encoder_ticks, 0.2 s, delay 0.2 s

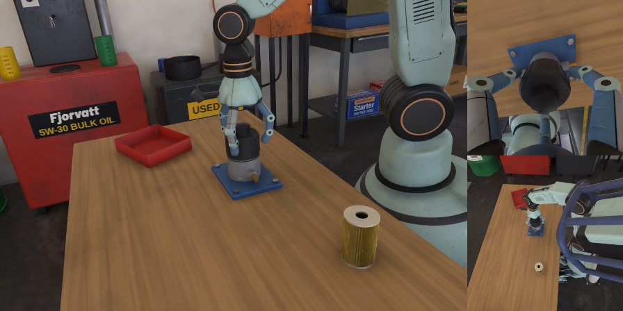R joints 32 -5 124 7 52 98, 277 -175 100, 0 0 -100, -70 -71 0, 84, tips 0 -50 146, 43 25 146, -43 25 146. Torso joints 182. Base. Camera 575 506 427, -33 -83 -44, -91 41 -8
2417,1992,3462,2131,2635,3166,84,0,-50,146,43,25,146,-43,25,146,182,0,0,2048

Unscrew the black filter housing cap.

2417,1992,3463,2131,2635,3492,85,0,-51,146,44,25,146,-43,25,146,182,0,0,2048
